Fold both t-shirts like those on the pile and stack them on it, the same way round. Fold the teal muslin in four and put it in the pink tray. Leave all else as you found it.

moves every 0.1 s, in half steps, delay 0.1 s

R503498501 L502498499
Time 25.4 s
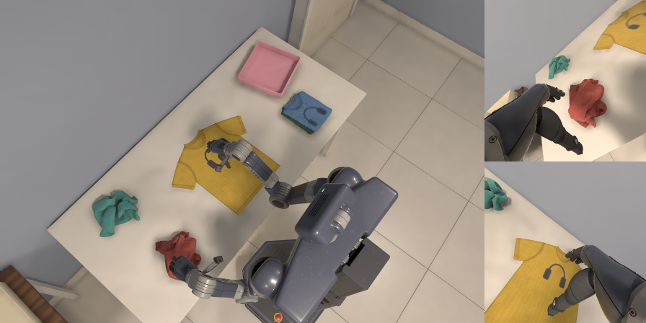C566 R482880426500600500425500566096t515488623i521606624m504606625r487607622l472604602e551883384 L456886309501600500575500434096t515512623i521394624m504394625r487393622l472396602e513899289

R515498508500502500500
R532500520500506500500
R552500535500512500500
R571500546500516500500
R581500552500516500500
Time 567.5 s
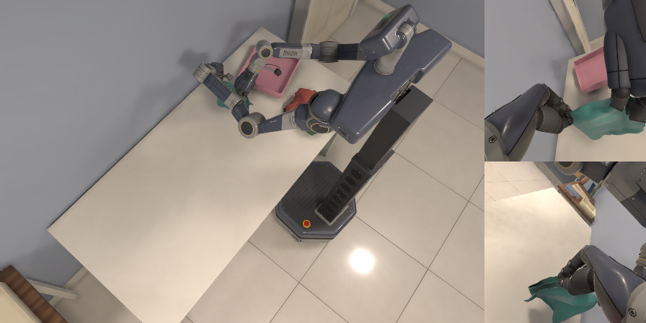C566 R514872505491600502439497421000t513539624i520546624m504551626r487547622l472549610e607834537 L484872525509600502477504403000t515464625i521450626m504451627r488453622l472451609e520833443

B503458500
B503462501
B503467501
B502473500
B501479499
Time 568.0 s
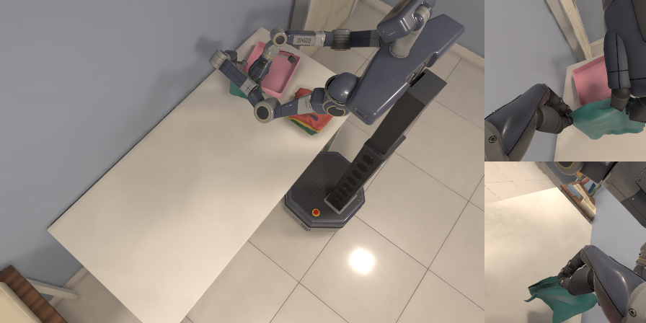C566 R529872522491600502440497420000t513539624i520546624m504551626r487547622l472549610e621834554 L499872542509600502477504403000t515464625i521450626m504451627r488453622l472451609e535833459

B501484500
B501489500
B500494500
hold
hold
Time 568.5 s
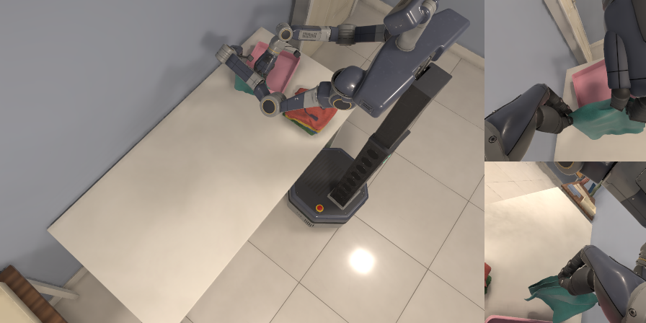C566 R534872528491600502439497420000t513539624i520546624m504551626r487547622l472549610e627834560 L504872548509600502477504403000t515464625i521450626m504451627r488453622l472451609e541833465

hold
hold
hold
hold
hold
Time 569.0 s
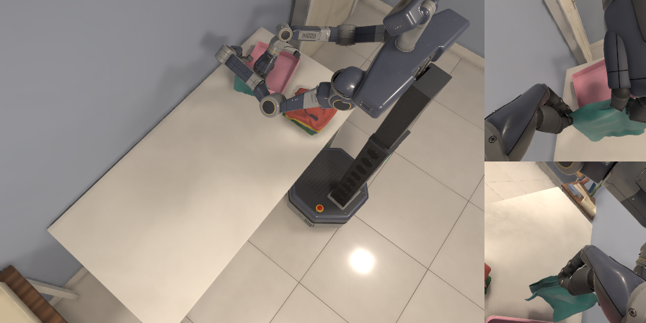C566 R534872527492600503439497420000t513539624i520546624m504551626r487547622l472549610e627834560 L504872547510600502477504403000t515464625i521450626m504451627r488453622l472451609e541833465

hold
hold
hold
hold
hold
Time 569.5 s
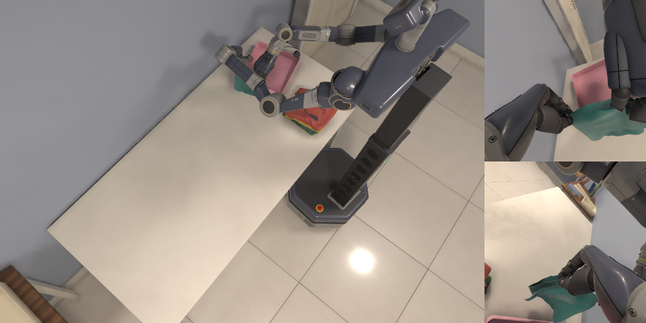C566 R534872527492600503439497420000t513539624i520546624m504551626r487547622l472549610e627834560 L504872547510600502477504403000t515464625i521450626m504451627r488453622l472451609e541833465

R504496500e496506502 L504496500e497504504
Re495512503 Le495512503
Re493514503 Le493514503
Re491516504 Le493516503
Re491518504 Le491520504
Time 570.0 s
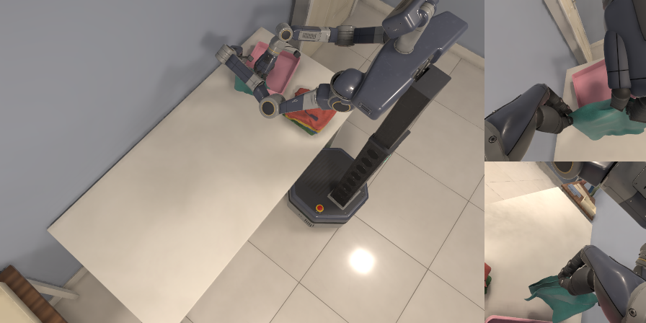C566 R534871527491600503440497420000t513539624i520546624m504551626r487547622l472549610e626837561 L504871548509600502477504403000t515464625i521450626m504451627r488453622l472451609e540835465

Re489520505 Le491522504
Re489520505 Le489522505
Re489522505 Le489522505
Re488522503 Le489522505
Re488520503 Le490520507
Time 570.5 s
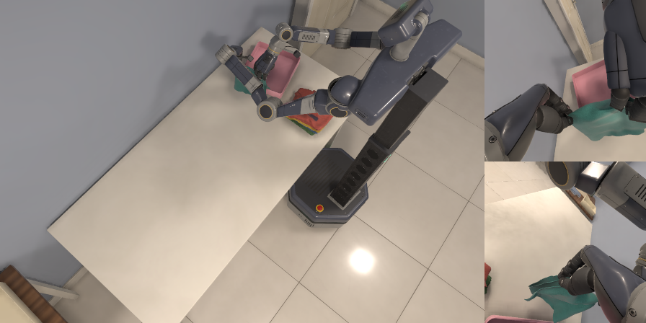C566 R534871527491600503439497420000t513539624i520546624m504551626r487547622l472549610e624843562 L504871548510600502477504403000t515464625i521450626m504451627r488453622l472451609e538842465

Re488518503 Le492518506
Re490516503 Le492516506
Re490514503 L504500498e492516506
Re492512502 Le494512505
R502500499e494510501 Le496508506
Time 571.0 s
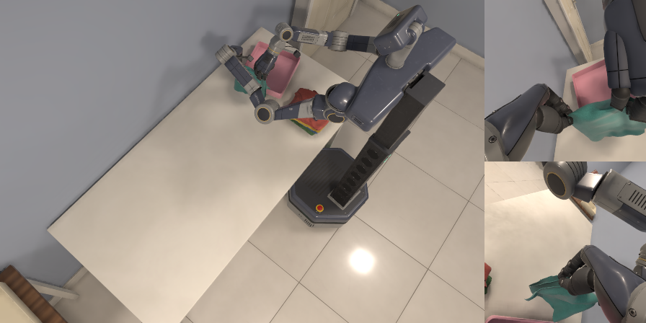C566 R534871527492600502439497420000t513539624i520546624m504551626r487547622l472549610e622848564 L504871547509600502477504403000t515464625i521450626m504451627r488453622l472451609e535848466

Re496506500
hold
hold
hold
hold
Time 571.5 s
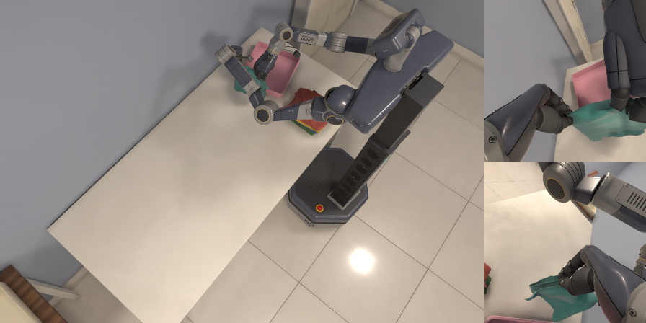C566 R534871527492600502439497420000t513539624i520546624m504551626r487547622l472549610e621850564 L504871547510600502477504403000t515464625i521450626m504451627r488453622l472451609e535850466

hold
hold
hold
R505500502
R511500504498500501500 L510500502501498502500
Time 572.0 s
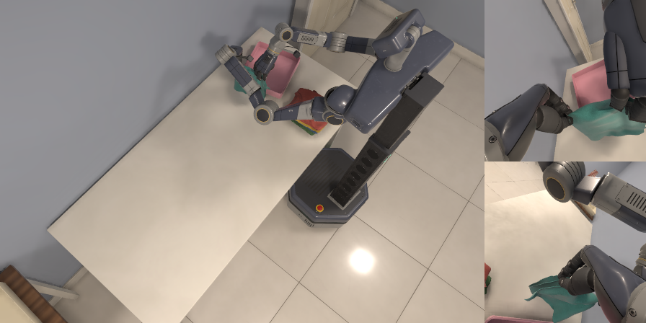C566 R534872527492600502439497420000t513539624i520546624m504551626r487547622l472549610e621850564 L504872547510600502477504403000t515464625i521450626m504451627r488453622l472451609e535850466

R517500507 L515500504502494504500
R525502510496498502500 L520502504504490505500
R529502515494498501500 L524504504505488506500
R530502516494500501500 L528504507505488506500
R529504515494500501500 L528502507505488506500
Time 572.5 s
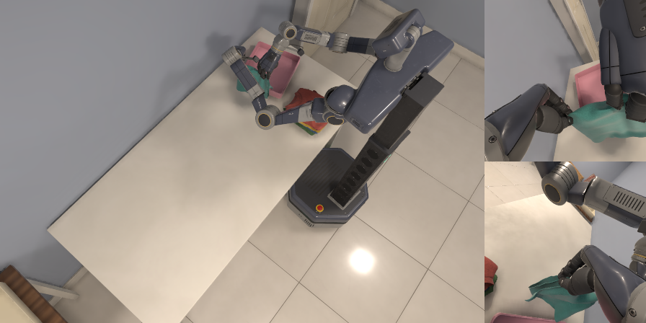C566 R539872530491600499440493420000t513539624i520546624m504551626r487547622l472549610e625854566 L508872549505600506485507401000t515464625i521450626m504451627r488453622l472451609e537855463

R529504515494498501500 L525504506507488505500
R530504516494498501500 L527504505507488505500
R531504514494498501500 L527504505505488506500
R529504515494498501500 L525502506505488506500
R524502513 L520500506504492505500
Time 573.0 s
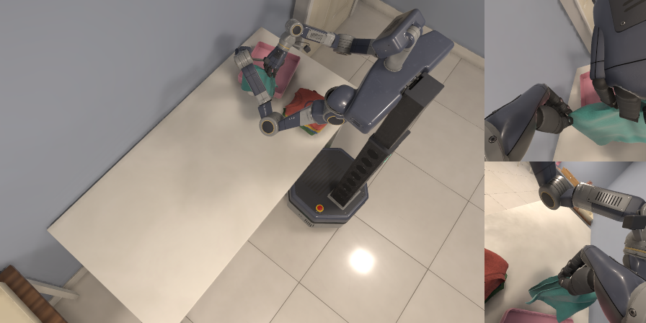C566 R547874534490599493441488420000t513539624i520546624m504551626r487547622l472549610e632859569 L514874550499599512496512401000t515464625i521450626m504451627r488453622l472451609e542863460

R517500507498500501500 L515500504504494503500
R510500502498500501500
R504500500
hold
hold
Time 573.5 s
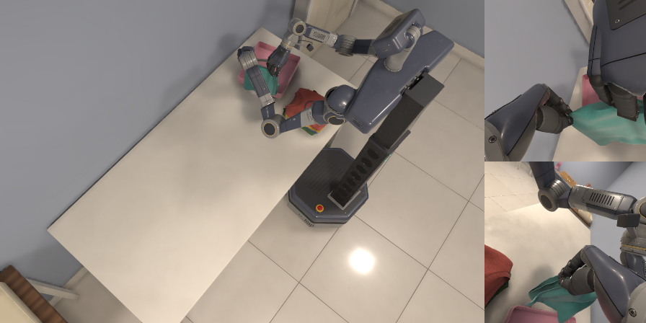C566 R549874535489599491442486420000t513539624i520546624m504551626r487547622l472549610e635862569 L516874551497599514500514401000t515464625i521450626m504451627r488453622l472451609e544866459

L504498500
hold
hold
hold
hold
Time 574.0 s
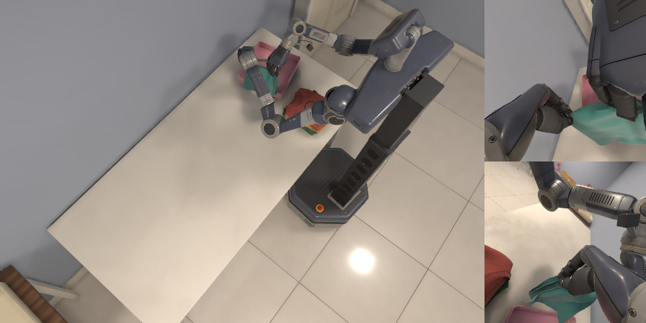C566 R549874535489599491441486420000t513539624i520546624m504551626r487547622l472549610e635862569 L516874551497599514500514401000t515464625i521450626m504451627r488453622l472451609e544866459

hold
hold
hold
hold
hold
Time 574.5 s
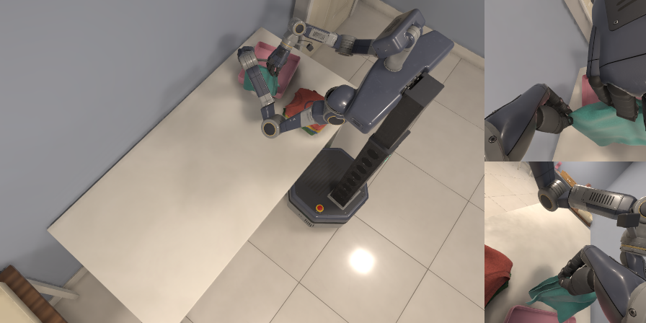C566 R549874535489599491441486420000t513539624i520546624m504551626r487547622l472549610e635862569 L516874551497599514500514401000t515464625i521450626m504451627r488453622l472451609e544866459

hold
R507500510 L507498510
R513500523498502501500 L512500521
R518498533 L518500533503500501500
R523500542499502503500 L522500541
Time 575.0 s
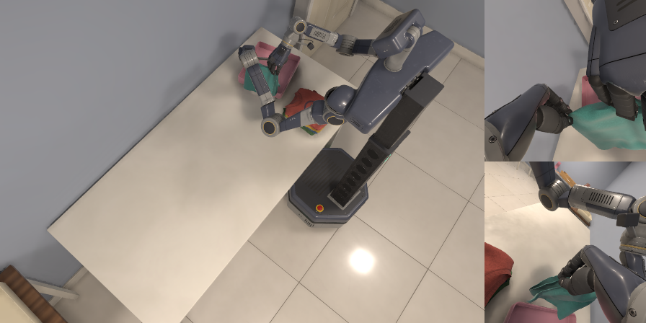C566 R551874538489599490441485421000t513539624i520546624m504551626r487547622l472549610e637862570 L517874554497599514500514401000t515464625i521450626m504451627r488453622l472451609e544866460

R524500544499502503500 L524500544503500501500
R524500544498502501500 L523498542e496490524
R523500542498502501500 L522498541503500501500e496488524
R523500542498504501500 L523498542504500500500e500492527
R523500542498502501500 L523500542
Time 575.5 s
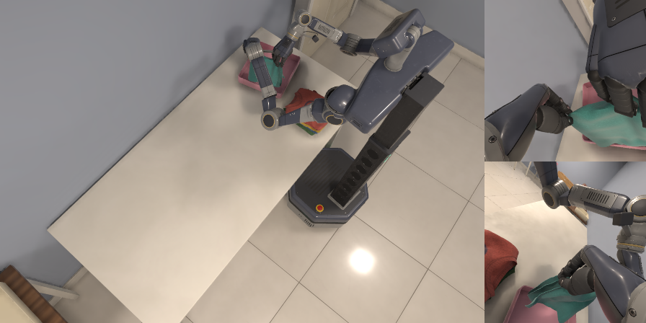C566 R556874550487599489439483422000t513539624i520546624m504551626r487547622l472549610e643864573 L523874566496599516499516401000t515464625i521450626m504451626r488453622l472451609e544864466

R523500542498502501500 L523500542503500501500
R522500545498502501500 L521500543504500500500
R523500542498502501500e520498515 L523500542
R523498542497504504500e520498515 L522498541503500501500
R521498543 L522498541503500501500
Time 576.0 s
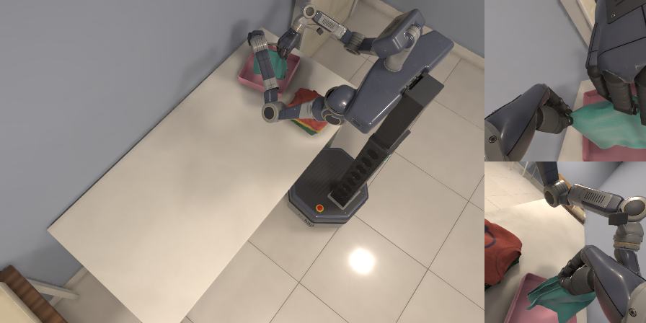C566 R562875563485598487438481424000t513539624i520546624m504551626r487547622l472549610e648865576 L529875579497598519499519402000t515464625i521450626m504451626r488453622l472451609e545862474

R523500542498502501500 L523498542504500500500
R523500542498502501500 L522500541504498500500
R523500542498504501500 L522500541
R523500542498504501500 L523498542504498500500
R523500542497504504500 L522498541504498500500
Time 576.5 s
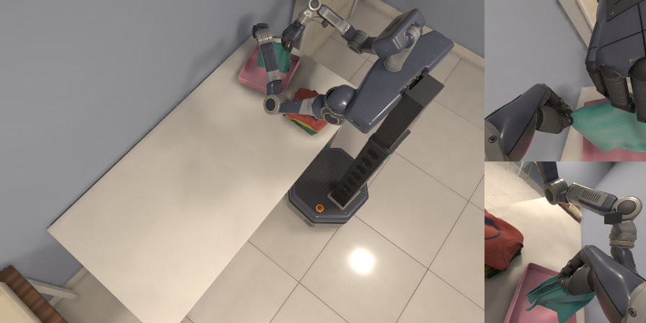C566 R568875575483598486436478426000t513539624i520546624m504551626r487547622l472549610e653865578 L535875591497598521500521402000t515464625i521450626m504451626r488453622l472451609e547860482

R522498541 L524500540504498500500
R522498541498502501500 L524498540505498502500
R523498542498504501500 L522498541
R523500542497504504500 L522498541503496501500
R522500541 L522500541504496500500e510482531
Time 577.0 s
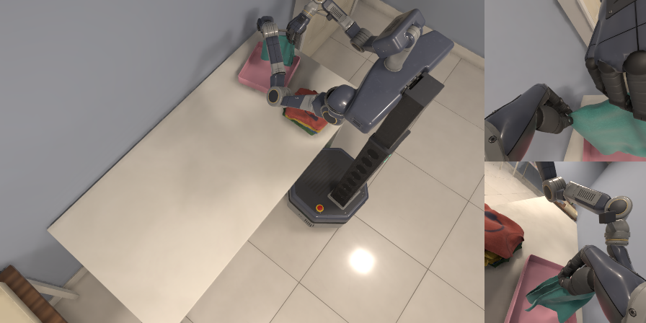C566 R574875587480597484434475429000t513539624i520546624m504551626r487547622l472549610e657865580 L541875603496597524502525403000t515464625i521450626m504451626r488453622l472451609e550857491

R522498541499504503500 L522498541504498500500
R522498541498504501500 L523498538504498500500
R524500540498504501500 L523498538504498500500
R522500541497504504500 L521500539504498500500
R522500541497504504500e510482515 L522500541504496500500
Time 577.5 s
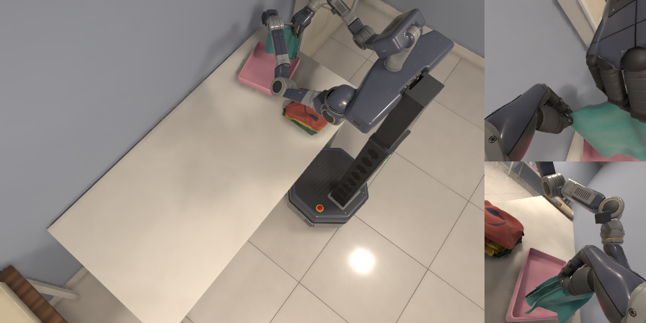C566 R580875599477596482433472432000t513539624i520546624m504552626r487547622l472549610e660863583 L547875615496596528504528404000t515464625i521450626m504451626r488453622l472451609e554852499

R522500541 L522498541505496502500
R522500541499504503500 L521500539505498502500
R522504541497506504500 L520504537
R520512537497506504500 L519512535504500500500
R517522532497504504500 L517520530507500501500
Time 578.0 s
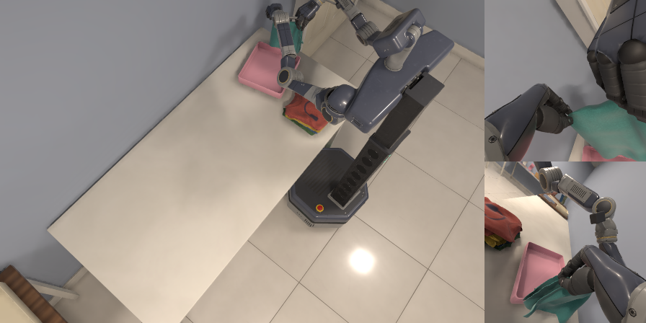C566 R586876611474595481431468436000t513539624i520546624m504552626r487547622l472549610e663859586 L553876627495595531506531405000t515464625i521450626m504451626r488453622l472451609e561847508

R511532517 L510534515
R503540501500502500500 L503540501
R499534494 L500534491
R499524494 L500522491
L499508494503500501500
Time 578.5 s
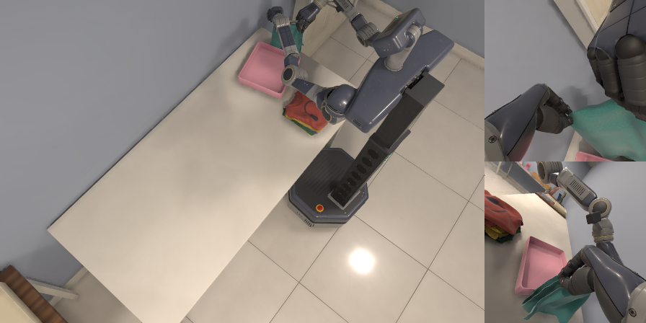C566 R587885614472594480430466437000t513539624i520546624m504552626r487547622l472549610e664860585 L554886630494594533506533406000t515464625i521450626m504451626r488453622l472451609e567848511

R500502496
hold
L502498495
hold
hold
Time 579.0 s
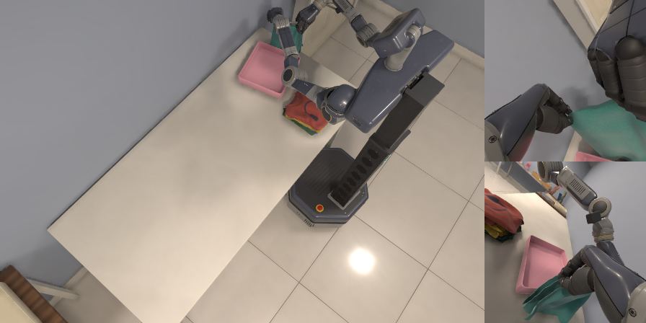C566 R587887614472594480430466437000t513539624i520546624m504552626r487547622l472549610e664861584 L554887630494594534506534406000t515464625i521450626m504451626r488453622l472451609e567849510

R500496496 L499498494
R498494492 L500498491
L500498491
hold
hold
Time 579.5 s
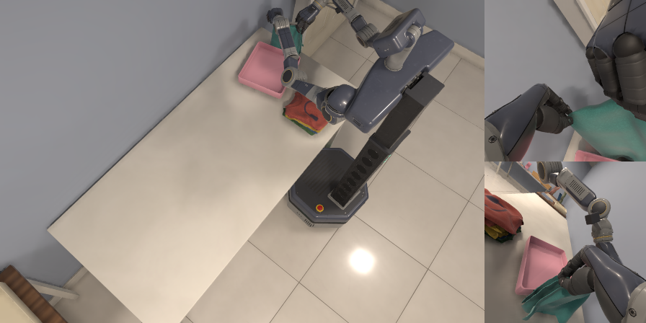C566 R587886613472594480430466437000t513539624i520546624m504552626r487547622l472549610e664861584 L554887629494594534506534406000t515464625i521450626m504451626r488453622l472451609e566849510

hold
hold
hold
hold
hold
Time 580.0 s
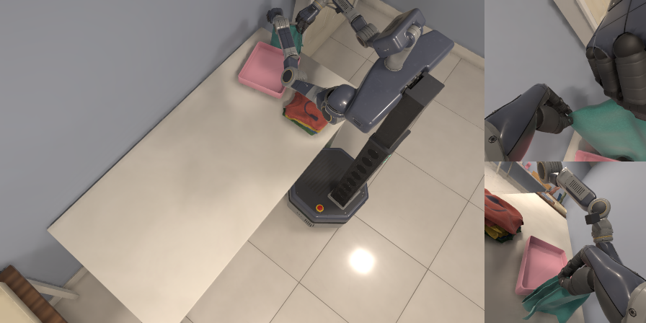C566 R587886613472594480430466437000t513539624i520546624m504552626r487547622l472549610e664861584 L554887629494594534506534406000t515464625i521450626m504451626r488453622l472451609e566849510

hold
hold
hold
hold
hold
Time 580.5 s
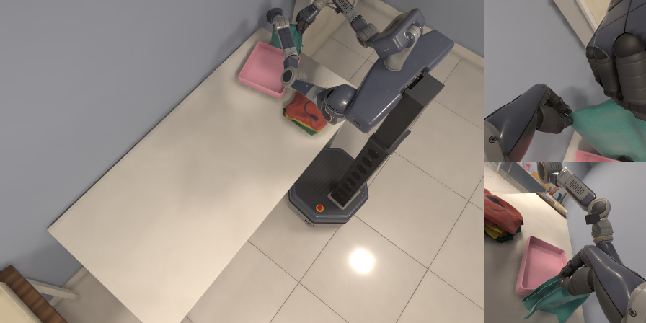C566 R587886613472594480430466437000t513539624i520546624m504552626r487547622l472549610e664861584 L554887629494594534506534406000t515464625i521450626m504451626r488453622l472451609e566849510

hold
R500498496 L499498494
R497500488 L497498488
R493502481500498500500 L495500480497500499500
R490504474502496499500 L491502473
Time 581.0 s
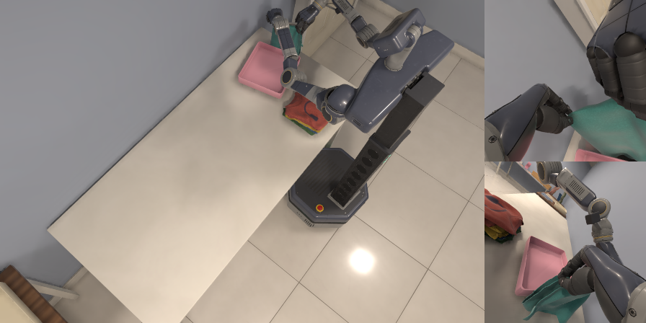C566 R587886612472594480430466437000t513539624i520546624m504552626r487547622l472549610e664862584 L553887628494594533506534406000t515464625i521450626m504451626r488453622l472451609e566850509

R485506469503496496500 L487506469497502499500
R484506468503496496500 L486508467496502500500
R486506467503496496500 L487506469496502500500
R489510468504496498500 L489508468497502499500
R487510469504496498500 L487510469497502499500
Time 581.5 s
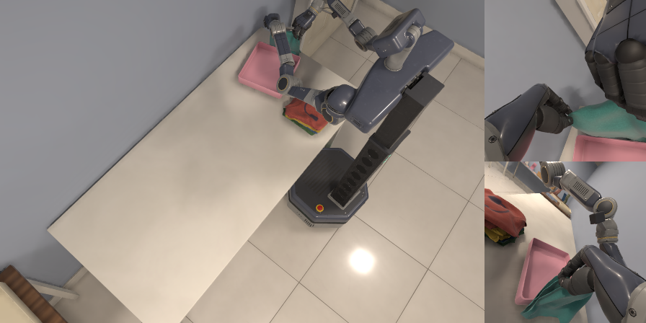C566 R583889605476595481432469434000t513539624i520546624m504552626r487547622l472549610e662864582 L550889621495595530504530405000t515464625i521450626m504451626r488453622l472451609e562854504

R487508469503496496500 L487510469496502500500e485506483
R487510469503496496500 L488510470496502500500e485504483
R485512469504496498500e498504496 L488512470496504500500
R487512469504496498500 L487512469496504500500
R488512470 L488512470496504500500
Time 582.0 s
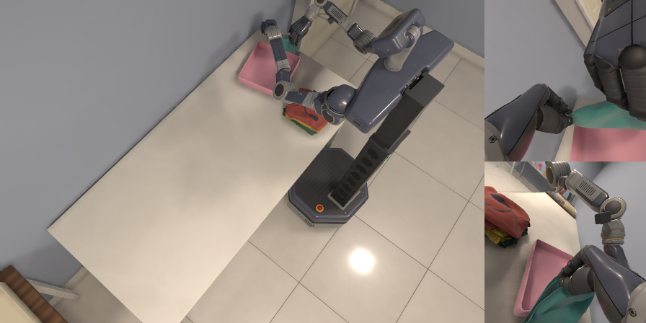C566 R579892597479596483434473430000t513539624i520546624m504552626r487547622l472549610e661867579 L546893613496596527502527404000t515464625i521450626m504451627r488453622l472451609e558858498

R488514470503498496500 L488514470497504499500
R488516470503496496500 L489516472497504499500
R489516472504496498500 L489516472496504500500
R489518472504496498500 L489516472496504500500
R489518472504496498500 L489516472496504500500
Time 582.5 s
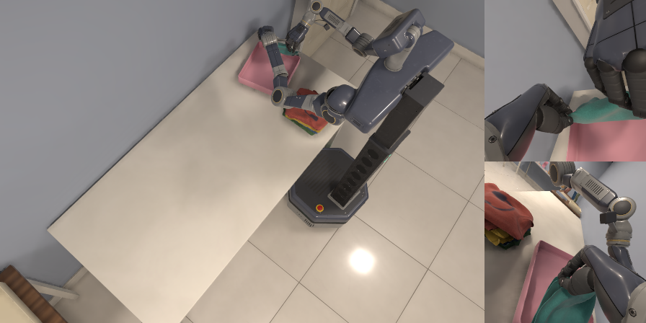C566 R575897590482597485435477428000t513539624i520546624m504552626r487547622l472549610e660869577 L542897606497597523498523403000t515464625i521450626m504451627r488453622l472451609e556861493

R489516472504496498500 L490516474496504500500
R490516474503496496500 L488518475
R490518474503496496500 L490520474497504499500
R489520472505496497500 L490518474496506500500
R490520474505496497500 L490518474496506500500
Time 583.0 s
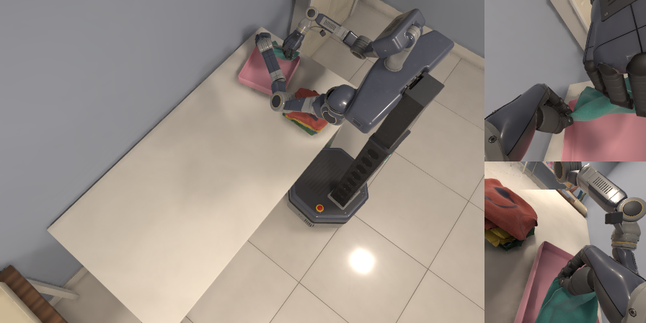C566 R572902583485598487438481424000t513539624i520546624m504551626r487547622l472549610e658871574 L539903599498598520495520402000t515464625i521450626m504451627r488453622l472451609e555864488

R490520474505496496500 L490520476496506500500
R490520476505496496500 L490522476496506502500
R490520476505496497500 L490522476496506502500
R490522476505496497500 L491520478496506500500
R491522478 L492520479496506500500
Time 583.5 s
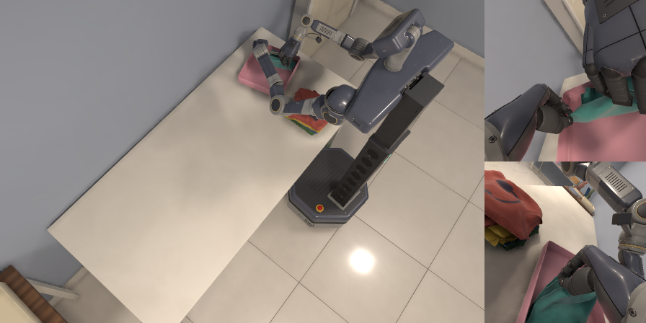C566 R569908577489599492440487421000t513539624i520546624m504551626r487547622l472549610e656872572 L536909593498599516489516402000t515464625i521450626m504451627r488453622l472451609e554866485

R493516481504498498500 L494516483
R496510487504498498500 L496510487498504501500
R499504494 L498504492
hold
hold
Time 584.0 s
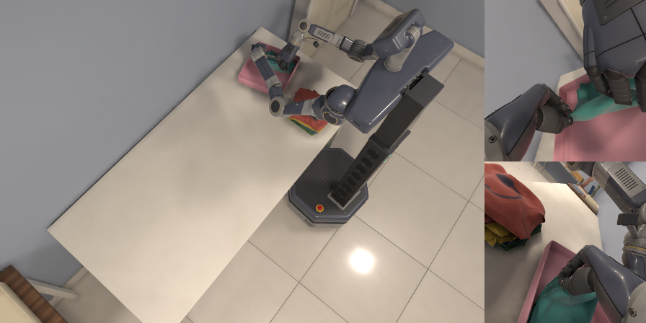C566 R567912574491599494441489420000t514539624i520546624m504551626r487547622l472549610e654873571 L534912589498599514485514402000t515464625i521450626m504451627r488453622l472451609e554867484

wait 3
R502500499 L503498501
hold
hold
R502498499
hold
L501500497
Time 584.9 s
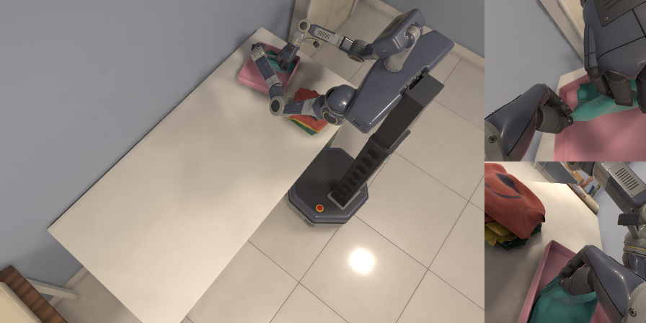C566 R567912574491599494441489420000t514539624i520546624m504551626r487547622l472549610e654873570 L534912590498599514485514402000t515464625i521450626m504451627r488453622l472451609e554866484

R499502494 L499502494
R497506490502498499500 L497506490498502501500
R495510485 L493510486498504501500
R491514482502498499500 L492512484498506501500
R490516480504498498500 L493514481497506499500
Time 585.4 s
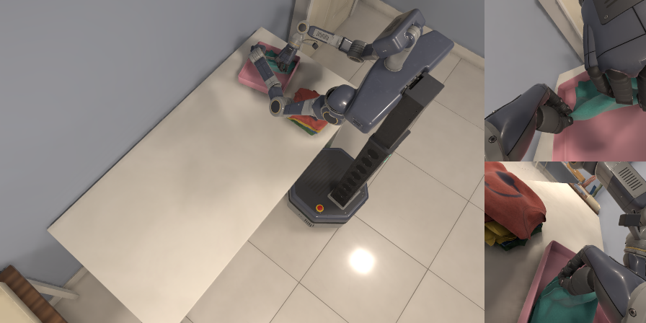C566 R566914572491599494442490419000t514539624i520546624m504551626r487547622l472549610e654873570 L533914588498599513483513402000t515464625i521450626m504451627r488453622l472451609e554867484

R491514482 L493514481497506499500
R493514481502498499500 L491516482496504502500
R493516481502498499500 L491514482496504502500
R493516481504498498500 L493514481498506501500
R493516481 L493516481498506501500
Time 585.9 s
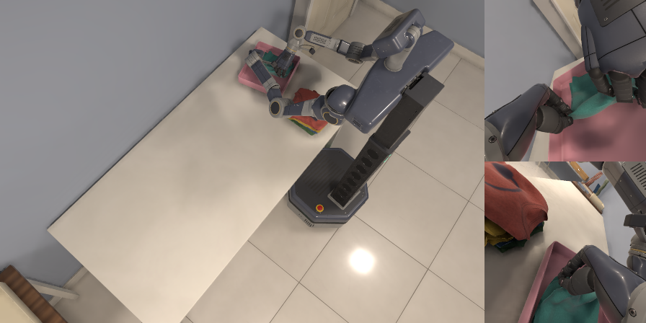C566 R563919567493600497443493418000t514539624i520546624m504551626r487547622l472549610e651874568 L530919583499599510478510403000t515464625i521450626m504451627r488453622l472451609e554867483

R491514482502500499500 L493516481498504501500
R491514482502500499500 L494514483498504501500
R494516483 L494514483497504499500
R496516482502500499500 L494516483497504499500
R494516483 L494516483
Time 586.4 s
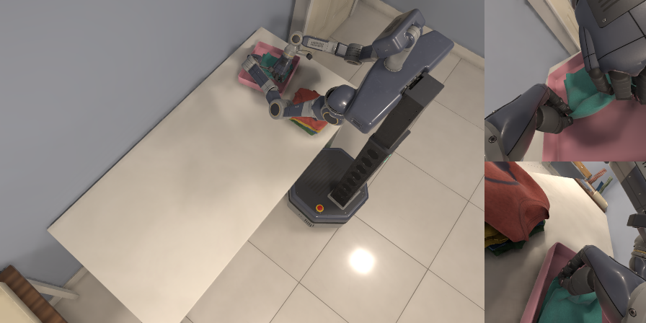C566 R561924563494600498443495418000t514539624i520546624m504551626r487547622l472549610e649874566 L528924579499600508474508404000t515464625i521450626m504451627r488453622l472451609e553868481

R494516483 L494516483498502501500
R496512487 L496510487
R497508490 L497506490500502500500
R500504496502500499500
hold
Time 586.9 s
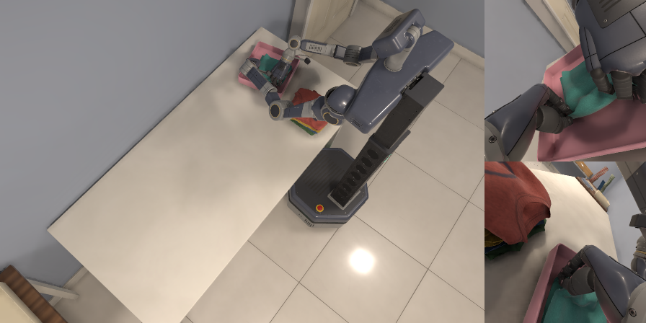C566 R559927559495600499444496418000t514539624i520546624m504551626r487547622l472549610e648875564 L526927575499600508472507404000t515464625i521450626m504451627r488453622l472451609e554868480

hold
L502500499
Rt502509497i500501500m500498498r500504500l499504500 L501500497t501488496i499505498m500501498r500495500l499496501
R503500496t502497499i501511501m500507499r499514501l499510501 L501500497t500500498i500493500m500489500r499486501l499490501
Rt501490500i501516502m500515500r500516500l499517501 Lt500507499i500486500m500485499r500484500l500485501
R501500497t501488500i500516500m500512499r501510499l500512500 L501500497t500510500i500485500m500486499r501490500l500488500
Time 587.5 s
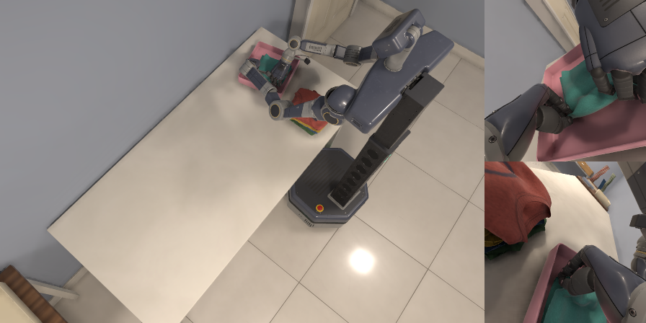C566 R559927559495600499443497418000t514539624i521549625m504553626r487552622l471553610e648875564 L526928575499600508472507404000t515463625i521448626m504448626r487447622l471447610e554868480

R501500497t500491501i500511500m500508500r501507499l501506499 L501500497r501493499
Rm500502500l501504499 L501500497i500496500m500497500r500496500l501495499
R504502498l501503499 Lt500501500
L501500497i500501500
Ll500499500
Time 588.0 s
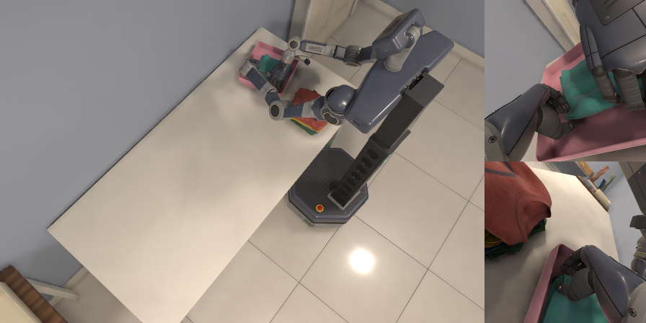C566 R559928559495600499444497418024t515527624i521566626m504566626r488566621l472567609e648875564 L526928575499600508472507404024t515473625i521434626m504434625r488434622l472433609e554868481

R501500497
hold
hold
hold
R502486499e498492510 L503486496
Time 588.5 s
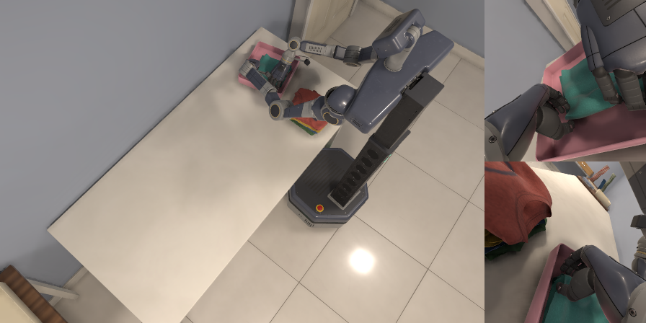C566 R559928559495600499443497418024t515527625i521566626m504566626r488566621l472568609e648875564 L526928575499600508472507404023t515473625i521435626m504434625r488434622l472432609e554868481

R502474499 L503474496e490492494
R503462501 L504462498e488490493
R504454498 L502454499
R504450500498502501500 L501452497500496500500
R504452505497506499500 L502452495500492500500
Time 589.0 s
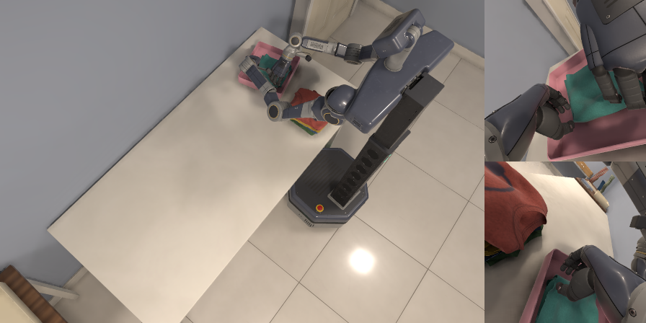C566 R559919559495600499443496418024t515527625i521566626m504566626r488566621l472568609e649874566 L526920575499600508473507404023t515473625i521435626m504434625r488434622l472432609e551867478

R507454510497508499500 L502454490500490500500
R509456514497508499500 L500456487499488498500
R510458522498510501500 L498460481499488498500
R513460527498510501500 L500462478499488498500
R517464530497510499500 L499466476499488498500
